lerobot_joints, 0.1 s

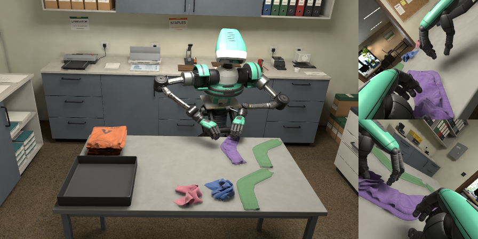R joints 92 86 -103 120 104 -15 -28, 490 -228 55, 28 25 -93, 68 63 38, 20, tips 15 29 124, 21 65 125, 4 65 125, -13 65 122, -28 68 110. L joints 66 33 -83 120 11 -56 61, 463 -86 40, 31 -24 -92, -73 56 -39, 43, tips 15 -18 124, 21 -76 125, 4 -76 125, -13 -77 122, -28 -78 109. Torso joints 216. Base. Camera 2092 -903 1012, -87 23 -44, 25 97 3
{"right_j1.pos": 92.1, "right_j2.pos": 86.0, "right_j3.pos": -103.2, "right_j4.pos": 119.5, "right_j5.pos": 104.3, "right_j6.pos": -15.1, "right_j7.pos": -28.3, "right_grip.pos": 21, "right_thumb_x.pos": 15.2, "right_thumb_y.pos": 29.4, "right_thumb_z.pos": 124.1, "right_index_x.pos": 20.9, "right_index_y.pos": 64.8, "right_index_z.pos": 125.3, "right_middle_x.pos": 4.1, "right_middle_y.pos": 64.9, "right_middle_z.pos": 125.3, "right_ring_x.pos": -12.5, "right_ring_y.pos": 65.0, "right_ring_z.pos": 121.8, "right_little_x.pos": -27.9, "right_little_y.pos": 67.6, "right_little_z.pos": 109.5, "left_j1.pos": 66.0, "left_j2.pos": 32.7, "left_j3.pos": -82.8, "left_j4.pos": 119.7, "left_j5.pos": 10.9, "left_j6.pos": -56.2, "left_j7.pos": 61.4, "left_grip.pos": 45, "left_thumb_x.pos": 15.1, "left_thumb_y.pos": -17.9, "left_thumb_z.pos": 124.5, "left_index_x.pos": 21.1, "left_index_y.pos": -75.9, "left_index_z.pos": 125.4, "left_middle_x.pos": 3.6, "left_middle_y.pos": -76.1, "left_middle_z.pos": 125.1, "left_ring_x.pos": -12.9, "left_ring_y.pos": -76.6, "left_ring_z.pos": 121.6, "left_little_x.pos": -27.8, "left_little_y.pos": -78.5, "left_little_z.pos": 109.5, "t1.pos": 215.8, "forward.pos": 0.0, "left.pos": 0.0, "turn_left.pos": 0.0}

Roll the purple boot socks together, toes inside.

{"right_j1.pos": 92.1, "right_j2.pos": 86.0, "right_j3.pos": -103.2, "right_j4.pos": 119.5, "right_j5.pos": 104.4, "right_j6.pos": -15.1, "right_j7.pos": -28.4, "right_grip.pos": 22, "right_thumb_x.pos": 15.3, "right_thumb_y.pos": 29.9, "right_thumb_z.pos": 124.4, "right_index_x.pos": 20.9, "right_index_y.pos": 65.2, "right_index_z.pos": 125.7, "right_middle_x.pos": 4.0, "right_middle_y.pos": 65.1, "right_middle_z.pos": 125.0, "right_ring_x.pos": -12.3, "right_ring_y.pos": 65.8, "right_ring_z.pos": 121.6, "right_little_x.pos": -27.9, "right_little_y.pos": 67.4, "right_little_z.pos": 109.5, "left_j1.pos": 64.1, "left_j2.pos": 34.4, "left_j3.pos": -83.7, "left_j4.pos": 121.1, "left_j5.pos": 3.2, "left_j6.pos": -53.4, "left_j7.pos": 65.5, "left_grip.pos": 38, "left_thumb_x.pos": 15.1, "left_thumb_y.pos": -23.9, "left_thumb_z.pos": 123.5, "left_index_x.pos": 21.1, "left_index_y.pos": -72.9, "left_index_z.pos": 125.4, "left_middle_x.pos": 3.6, "left_middle_y.pos": -74.1, "left_middle_z.pos": 125.1, "left_ring_x.pos": -12.9, "left_ring_y.pos": -69.7, "left_ring_z.pos": 121.6, "left_little_x.pos": -27.8, "left_little_y.pos": -72.5, "left_little_z.pos": 109.5, "t1.pos": 215.8, "forward.pos": 0.0, "left.pos": 0.0, "turn_left.pos": 0.0}
